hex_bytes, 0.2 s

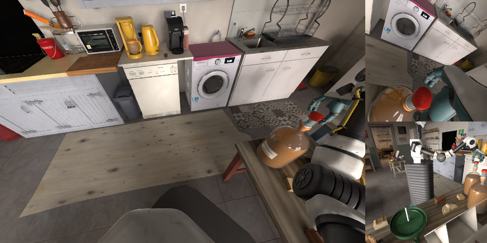R 542 377 351, 0 100 1, 22 -1 97, 63, tips 15 8 124, 24 85 125, 6 86 125, -10 40 63, -21 39 57. Base. Camera 764, -3 75 66, 100 3 0

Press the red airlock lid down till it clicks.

7FF82074D80080080058B8008008008008008008008008008017FF8127FB7FB80F800800800
